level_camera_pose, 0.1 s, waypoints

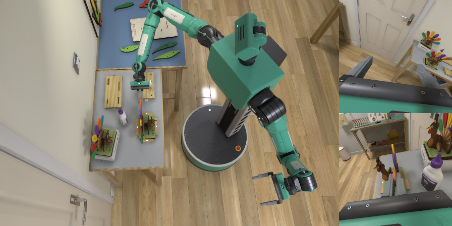R -161 1559 742, 5 40 -92, -100 0 -5, 5. L 429 1331 177, -88 45 -14, -25 -19 95, 110. Base. Camera 1734, 1 92 39, 100 -1 0
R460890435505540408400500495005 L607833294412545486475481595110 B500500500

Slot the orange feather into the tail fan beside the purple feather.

R460891434505540408400500495000
